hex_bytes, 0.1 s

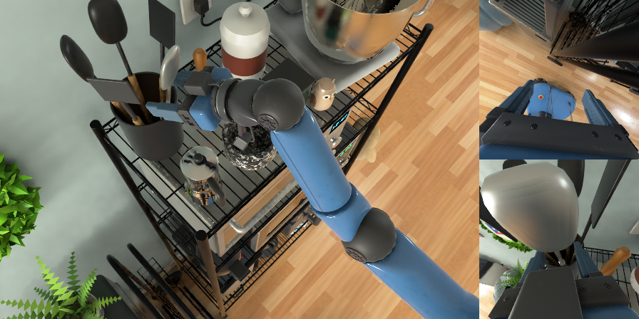R -125 603 415, -83 42 37, 41 0 91, 58. L -50 1454 -41, -5 99 15, 44 -11 89, 94. Camera 2349, 1 90 43, 100 -1 0

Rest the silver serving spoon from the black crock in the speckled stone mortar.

8047FF804800800800C7D800800800800800800000
